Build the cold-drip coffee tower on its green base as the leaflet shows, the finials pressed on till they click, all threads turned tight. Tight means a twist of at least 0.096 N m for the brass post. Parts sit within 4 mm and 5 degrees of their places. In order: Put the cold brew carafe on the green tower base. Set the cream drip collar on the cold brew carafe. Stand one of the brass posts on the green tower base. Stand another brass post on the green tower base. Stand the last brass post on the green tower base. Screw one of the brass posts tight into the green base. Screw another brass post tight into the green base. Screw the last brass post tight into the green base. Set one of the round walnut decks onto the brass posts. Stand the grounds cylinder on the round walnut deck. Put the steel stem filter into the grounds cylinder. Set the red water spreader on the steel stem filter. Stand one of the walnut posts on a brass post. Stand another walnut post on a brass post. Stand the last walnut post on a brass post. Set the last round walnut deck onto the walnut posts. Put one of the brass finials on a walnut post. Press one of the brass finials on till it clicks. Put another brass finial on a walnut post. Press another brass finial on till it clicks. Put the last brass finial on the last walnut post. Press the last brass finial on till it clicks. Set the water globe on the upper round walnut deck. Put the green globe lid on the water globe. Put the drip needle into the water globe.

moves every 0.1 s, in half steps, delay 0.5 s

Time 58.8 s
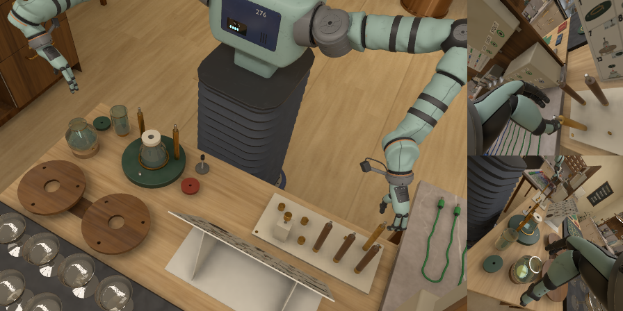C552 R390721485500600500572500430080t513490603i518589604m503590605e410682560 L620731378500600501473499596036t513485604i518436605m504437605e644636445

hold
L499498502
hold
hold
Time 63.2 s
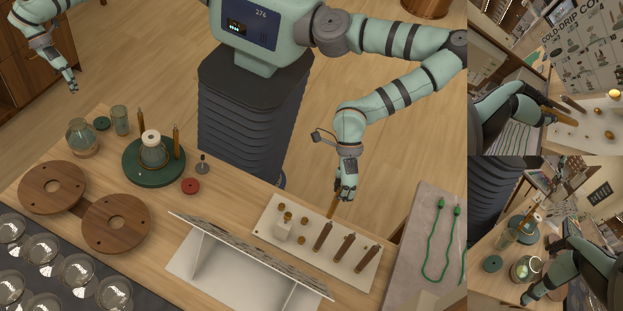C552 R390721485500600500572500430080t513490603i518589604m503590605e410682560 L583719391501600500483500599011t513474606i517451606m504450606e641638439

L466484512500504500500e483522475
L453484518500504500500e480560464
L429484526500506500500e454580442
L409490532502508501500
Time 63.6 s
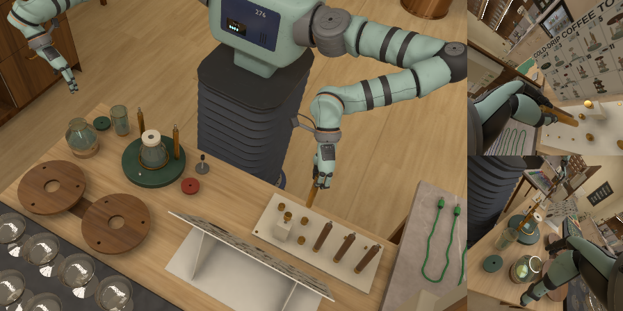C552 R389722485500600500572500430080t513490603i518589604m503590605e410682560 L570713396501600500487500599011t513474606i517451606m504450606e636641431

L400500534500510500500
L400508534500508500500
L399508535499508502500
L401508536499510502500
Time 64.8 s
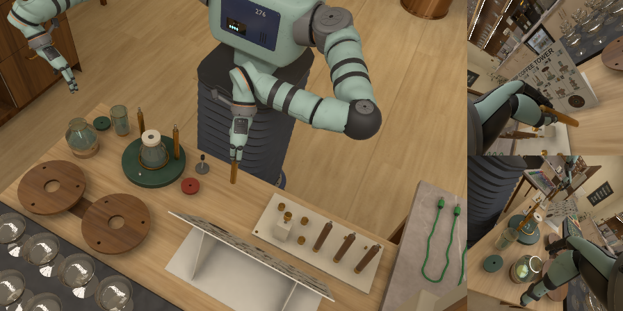C552 R389722485500600500572500430080t513490603i518589604m503590605e410682560 L515714414501600499504501600011t513474606i517451606m504450606e584663403

L404506531501508503500e418530540
L404506531500508504500e422532545
L406508532500510504500e424532551
L407510531501510503500e429528555
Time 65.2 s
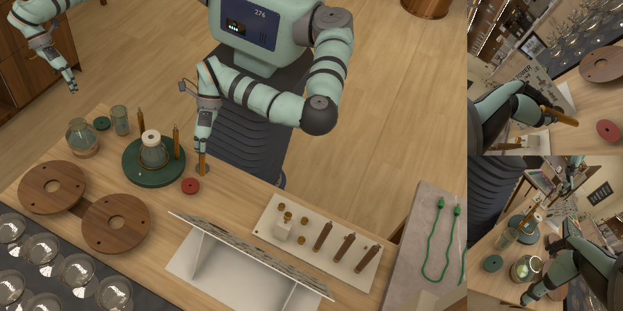C552 R389722485500600500572500430080t513490603i518589604m503590605e410682560 L492716422501600500511500599011t513474606i517451606m504450606e561664406

L412514529499508502500e433526560
L424532525500508504500e446532558
L440556519500506504500
L462566511500504504500
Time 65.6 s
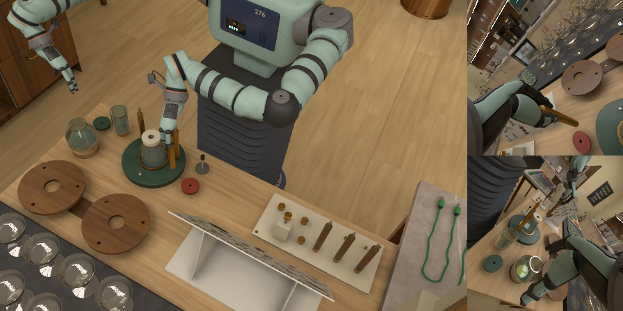C552 R389722485500600500572500430080t513490603i518589604m503590605e410682560 L470719429501600500517500599011t513474606i517451606m504450606e541669415

L480562506501504503500
L493542500e489512517
L499518497
hold
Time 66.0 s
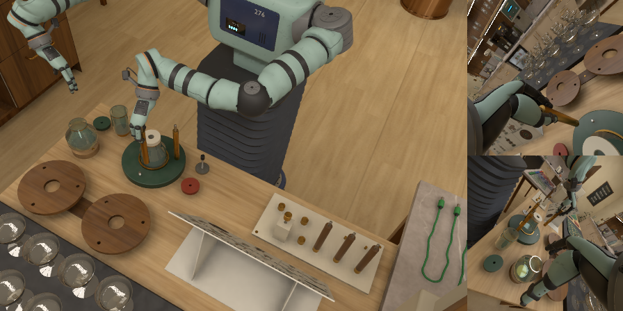C552 R389722485500600500572500430080t513490603i518589604m503590605e410682560 L451725436501600500523500597011t513474606i517451606m504450606e526675428

hold
L506496499499500502500
hold
hold
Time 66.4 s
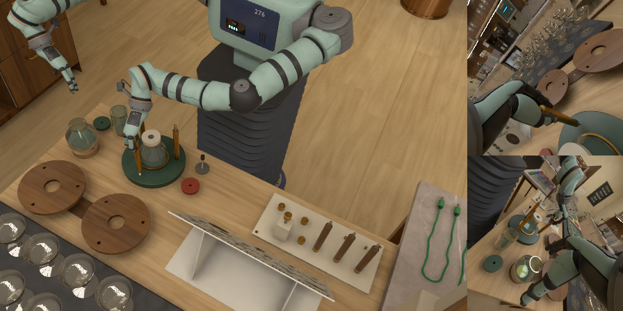C552 R389722485500600500572500430080t513490603i518589604m503590605e410682560 L446737438501600500525500597011t513474606i517451606m504450606e522681436

hold
hold
L504496500
hold
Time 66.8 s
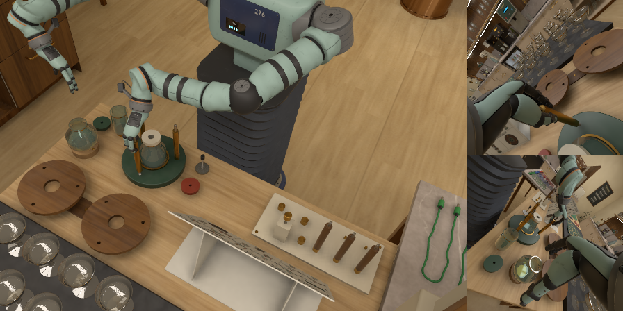C552 R389722485500600500572500430080t513490603i518589604m503590605e410682560 L446737437500600500525500597011t513474606i517451606m504450606e522681436

hold
L504502498503500502500
L503508495508500503500
L503504495
L503498499502500501500
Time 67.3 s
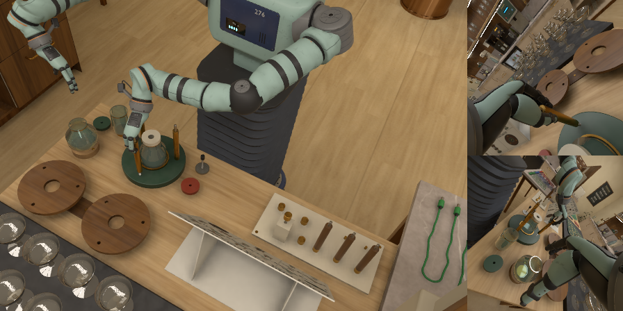C552 R389722485500600500572500430080t513490603i518589604m503590605e410682560 L446738437500600500525500597011t513474606i517451606m504450606e522681435

hold
hold
L503498499
L503500499
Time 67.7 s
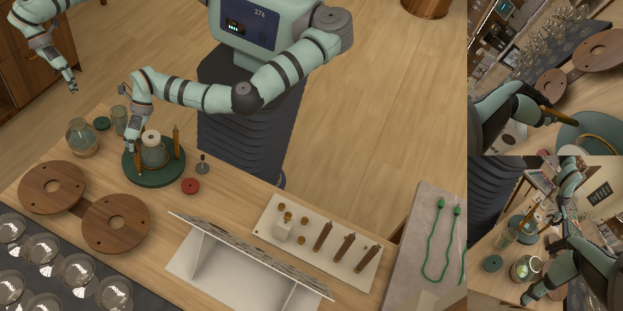C552 R389722485500600500572500430080t513490603i518589604m503590605e410682560 L446739437499600503525497597011t513474606i517451606m504450606e523682435

L502502501
L502504501
L504504500
L504502500
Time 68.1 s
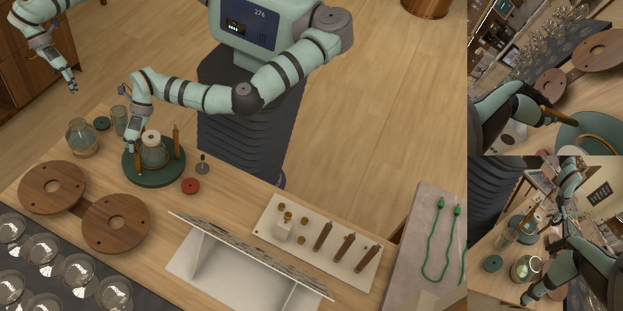C552 R389722485500600500572500430080t513490603i518589604m503590605e410682560 L446739437499600503525497597011t513474606i517451606m504450606e523682435

hold
L503498502
hold
hold
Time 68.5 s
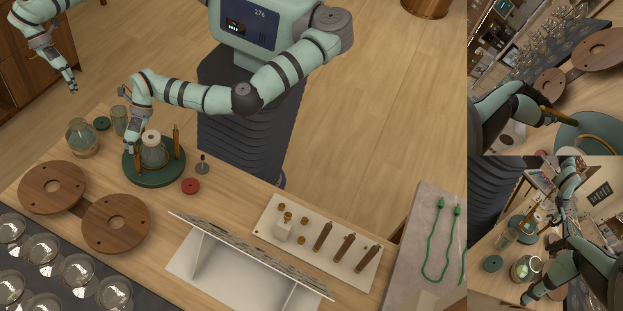C552 R389722485500600500572500430080t513490603i518589604m503590605e410682560 L446741436499600503525497597011t513474606i517451606m504450606e523682435

L503500499
L503502499
L503500502
hold
hold
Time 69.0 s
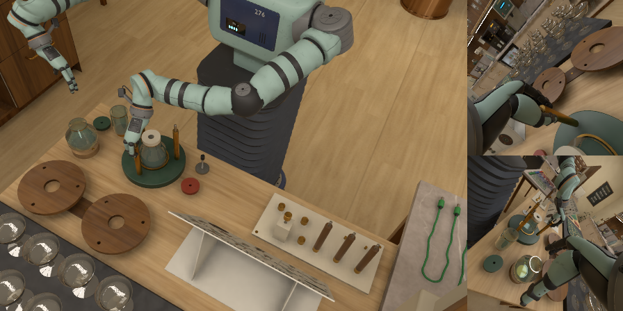C552 R389722485500600500572500430080t513490603i518589604m503590605e410682560 L446742436499600503525497597011t513474606i517451606m504450606e523683435

Lt498506499i500495500m500494500
Lt498508499i499495500m500495499
Lt499509499m501495499
Lt499511500i499495500m500494500
Lt499506500i500495500m500493501
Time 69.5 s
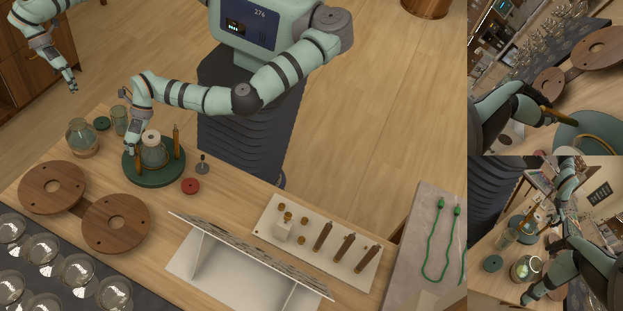C552 R389722485500600500572500430080t513490603i518589604m503590605e410682560 L446742436499600503525497597011t513474606i517451606m504450606e523683436

Lt499501500i501495500
Lt499497499i501495500m499497500
hold
Lt499497499
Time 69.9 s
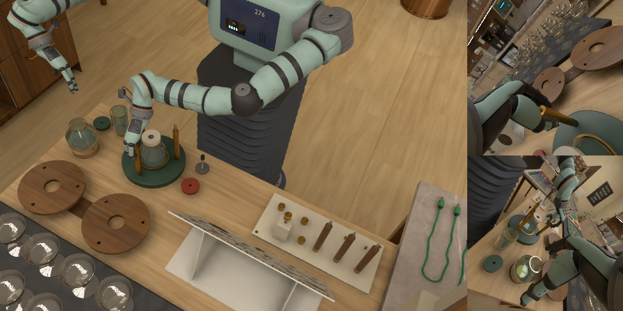C552 R389722485500600500572500430080t513490603i518589604m503590605e410682560 L446742436499600503525497597023t512482605i517447606m504446605e523683436

hold
Lt500499500
hold
R507496497t500502501i500498501m500497500 L504492500
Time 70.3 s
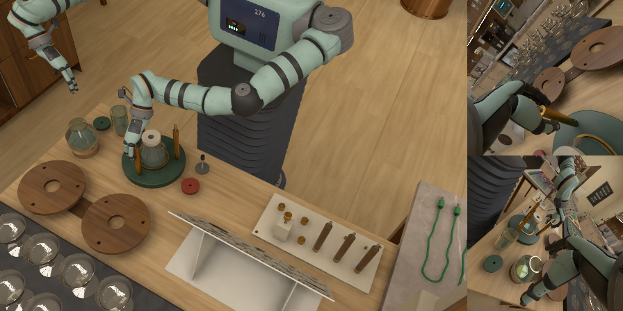C552 R389722485500600500572500430080t513490603i518589604m503590605e410682560 L446742436499600503525497597032t511484605i517441606m504439606e523683436

R525496483500506500500t500508501i500492501m500492500 L504464500
R546498465500512500500t500511501i500489501m500488500 L503434499
R563498453502516501500t500512500i500488500m500488500 L506418494
R574498443500518500500t500512500i500489500m500488500 L512418489500502500500
R579498439498520499500t500512500i500489500m500488500 L524436466500504500500
R579498439500520500500t500513500i500488500m500488500 L538458444500506500500e540476452
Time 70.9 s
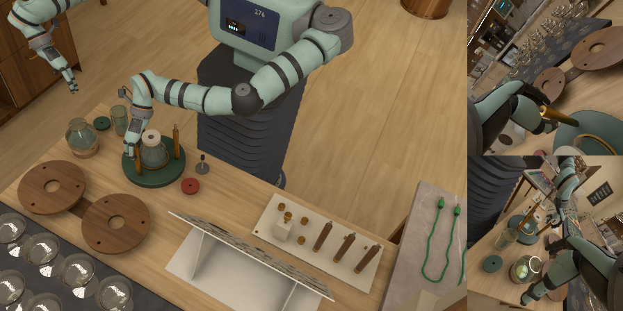C552 R390722484500600500571500430080t513491604i518588605m503588605e410682560 L446741436499600503525497597030t510482604i517440606m503439605e523683435

R580498437500520500500t500504500i500499500m500499500 L554470427500510500500
R580498437498520499500t501514498i500493499m500497499 L563472419498512499500
R579498439497520501500t500502500i500496500m500496500e504526453 L568474420498512499500
R579498439497520501500t500503500m500495500e507526445 L573474423500510500500
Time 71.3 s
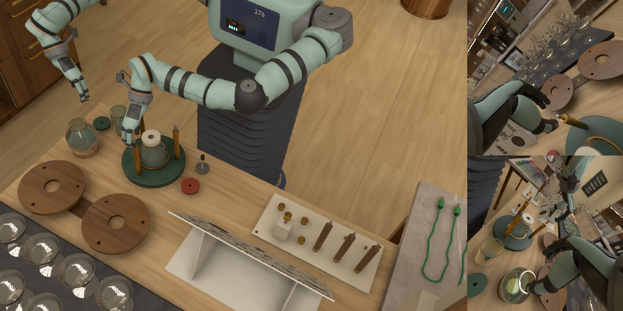C552 R404722473500600501562501421056t513505604i518573605m503574605e410684558 L447724434499600503526497597030t510482604i517439606m503439605e524676431

R578498441498520499500i500499500m500498500e509524437 L577472428501510498500
R578500441500520500500t500512498i500492499m500497499e513522432 L579472432499512497500
R574510443500518500500t499500500i500499500m500499500e520526432 L583472437498512499500
R567518448498516499500t500506499i500495499m500497500e524530440 L590474441500512500500
